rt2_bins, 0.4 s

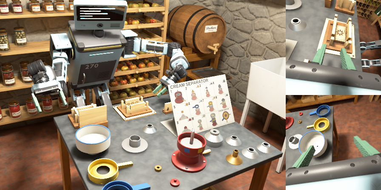R 705 -453 249, 75 12 -65, 15 -99 0, 110. L 545 223 114, -1 -80 -60, -100 1 -1, 40. Base. Camera 1888 -671 892, -77 45 -44, 49 87 5

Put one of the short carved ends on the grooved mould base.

0 128 128 128 128 128 128 1 164 193 128 126 127 128 162 128 128 128
